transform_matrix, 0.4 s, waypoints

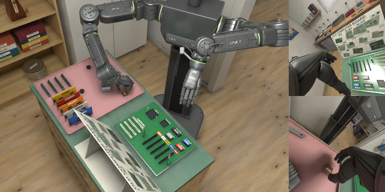R 378 -225 56, 0 1 -100, -76 65 1, 40, tips 13 13 104, 20 66 105, 6 66 105, -8 34 55, -18 33 51. L 515 109 330, 0 0 -100, -100 0 0, 81, tips 13 10 103, 18 -89 104, 3 -90 105, -11 -90 102, -24 -88 86. Base. Camera 1260 190 1202, -59 -20 -78, -37 93 4
right matrix: -0.649 -0.760 -0.004 0.378 -0.760 0.649 0.005 -0.225 -0.001 0.007 -1.000 0.056; gripper: 0.040; thumb: 0.013 0.013 0.104; index: 0.020 0.066 0.105; middle: 0.006 0.066 0.105; ring: -0.008 0.034 0.055; little: -0.018 0.033 0.051
left matrix: 0.000 -1.000 -0.002 0.515 -1.000 0.000 0.003 0.109 -0.003 0.002 -1.000 0.330; gripper: 0.081; thumb: 0.013 0.010 0.103; index: 0.018 -0.089 0.104; middle: 0.003 -0.090 0.105; ring: -0.011 -0.090 0.102; little: -0.024 -0.088 0.086
base: 0.000 0.000 0.000

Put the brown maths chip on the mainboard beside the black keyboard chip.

right matrix: -0.649 -0.761 -0.004 0.379 -0.761 0.649 0.003 -0.223 0.001 0.005 -1.000 0.056; gripper: 0.041; thumb: 0.012 0.012 0.104; index: 0.020 0.067 0.105; middle: 0.005 0.066 0.105; ring: -0.009 0.034 0.055
left matrix: 0.000 -1.000 -0.002 0.515 -1.000 0.000 0.000 0.113 0.000 0.002 -1.000 0.330
base: 0.000 0.000 0.001
